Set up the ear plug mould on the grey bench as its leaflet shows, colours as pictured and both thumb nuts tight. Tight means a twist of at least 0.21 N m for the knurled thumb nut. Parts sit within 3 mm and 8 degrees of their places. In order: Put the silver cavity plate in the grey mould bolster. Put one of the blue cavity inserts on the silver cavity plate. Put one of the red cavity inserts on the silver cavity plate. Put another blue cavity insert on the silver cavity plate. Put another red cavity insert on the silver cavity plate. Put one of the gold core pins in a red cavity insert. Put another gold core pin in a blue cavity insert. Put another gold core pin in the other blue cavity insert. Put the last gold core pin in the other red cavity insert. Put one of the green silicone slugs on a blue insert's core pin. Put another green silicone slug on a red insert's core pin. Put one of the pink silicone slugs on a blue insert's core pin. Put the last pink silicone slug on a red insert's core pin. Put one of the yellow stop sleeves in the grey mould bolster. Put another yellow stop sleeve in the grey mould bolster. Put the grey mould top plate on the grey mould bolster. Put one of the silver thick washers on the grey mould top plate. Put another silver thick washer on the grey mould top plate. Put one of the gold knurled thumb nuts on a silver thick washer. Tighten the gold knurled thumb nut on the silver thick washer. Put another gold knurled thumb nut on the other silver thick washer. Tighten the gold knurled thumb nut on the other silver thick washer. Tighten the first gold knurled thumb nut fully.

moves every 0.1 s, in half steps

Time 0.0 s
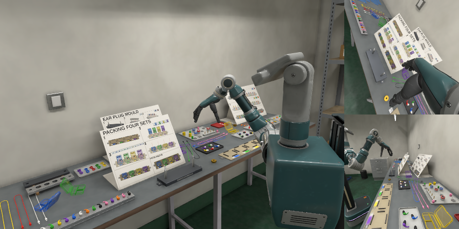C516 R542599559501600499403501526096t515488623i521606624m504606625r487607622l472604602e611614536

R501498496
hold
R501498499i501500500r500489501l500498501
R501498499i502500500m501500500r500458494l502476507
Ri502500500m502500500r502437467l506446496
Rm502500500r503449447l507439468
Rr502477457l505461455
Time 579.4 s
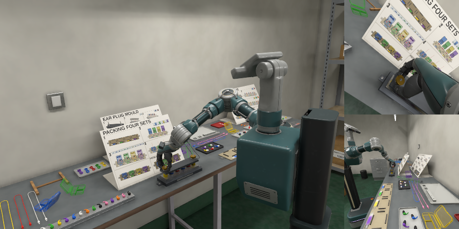C516 R486648529500600501430500572024t516525624i524564626m506565625r490541566l479539560e569572556

Rt503533487i497483493m499484492
Rt503530489i497483494r500500497l501500497
R505498493500508500500t503531488i497482494m499483493r500500497l501500497
R508498491500518500500
R509498489500528500500r500500497l500500498
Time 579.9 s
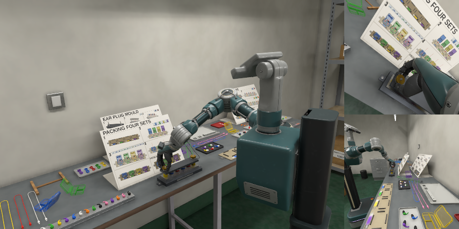C516 R487648528500600500434500576019t515530623i525564626m505564625r491540561l480539555e568572555

R510500487500538500500t503528488i496480492r500500497l500500498
R512500488500546500500
R512500488500550500500t505526489i494478492m500481491r499501497l500501498e460502481
R510500487498552499500e458500477
R510498487499552497500t509524490i493478491m500478490
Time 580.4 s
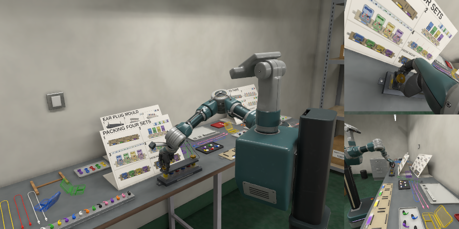C516 R487648527498600501467499594018t509533622i527565626m506567626r490541557l479540552e559572551

R510498487499550497500t509528488i494477492m499478491r500501499l500501499
R506498485499544497500
R506498485499528497500
Rt510526489m499477490r500502499l500501500
R507498490498504499500m500480491
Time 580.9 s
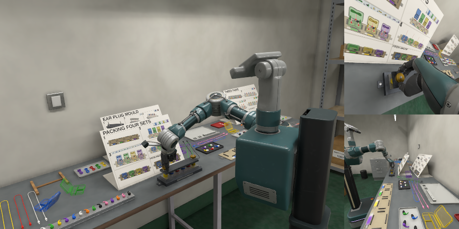C516 R487648527499600501495498600014t509536621i528567627m505564626r490542556l478541551e553574547

hold
R505498489
R502498494t505513496i496487497m501491497
R497498503t500499500i500499500m501501500
R494498508i500501500m501502500
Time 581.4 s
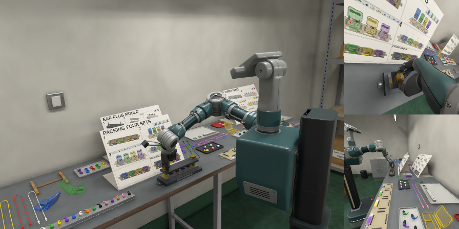C516 R487648527499600501496499600015t509535622i528567627m504563626r490543556l478542551e553574547

Rt500499500i500502500m501503500
Rt501500499i500503500m501503500
Rt501500499i500504500m501504500
Rt504493501i498509499m501509500r500500503l501498502
Rt507489502i498509498r500498505l500499503
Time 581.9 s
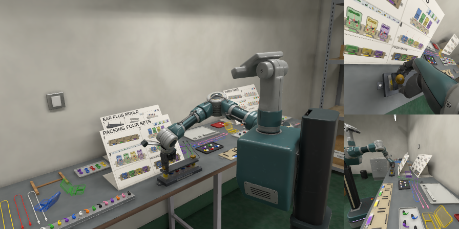C516 R487648528500600500496500600026t507529622i527572627m506569626r490543556l478541552e553574547

Rt509488502i497504499m501504500r500499504l501498506
Rt507492501i498499499r500498506l500500504
Rt502499500i498497500r500500504l500500502
Rt499502500i499497500r500500502l500500502
Rr500500502
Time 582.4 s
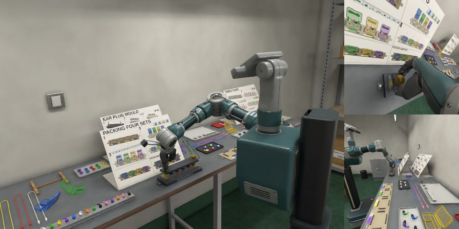C516 R487648528500600500496500600039t516519624i524574625m507574626r490541564l478540557e553574547

hold
Rl500500501
Rr500499501
R499500497500492500500
R499500497500472500500
R501498498500458500500l501499501e527488514
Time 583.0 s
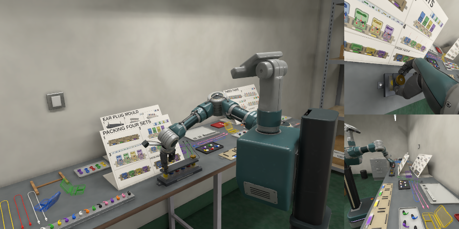C516 R486648528500600500484500599038t515520624i524573625m507574626r490540566l478540559e555574548

R503498499501452498500
R501498498500460500500
R500500496500476500500
hold
hold
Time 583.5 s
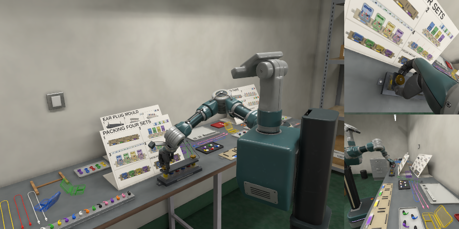C516 R486648528500600500462500592038t515520624i524573625m507573626r490540566l479539560e560572551

hold
Rt500502500i500498500m500497500
Rt500504500i500495500m500494500
Rt500504500i500495500
Rt500504500i500495500m500494500
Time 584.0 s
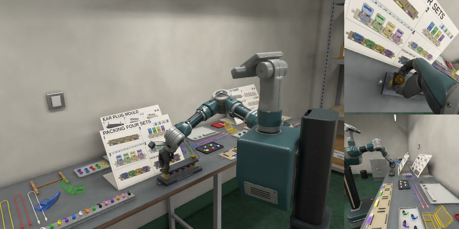C516 R486648528500600500462500593029t515524624i524569625m507568626r490540566l479539560e560572551

Rt500504500i500495500m500494500
Rt500504500i500495500m500494500
Rt500504500i500495500m500499499
Ri500498499m500497498
Rt501513497i499494498m499492497r500500498l500501498
Rt502521494i498490497m499488496r500500497l501500497
hold
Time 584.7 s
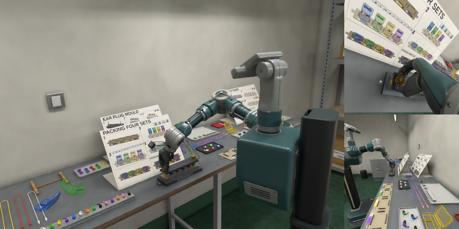C516 R486648528500600500462500593021t515527624i524564625m506564625r490540564l479539558e560572551

R501498498t502521493i498489496m500488495r500500497l501500497
Rt503521493r500500497
Rt503522493i499488496l500500498
Rm499488495r500500497l500500498
Rt503523492l500500498
R499498497500508500500m499487495r500501497l500501498
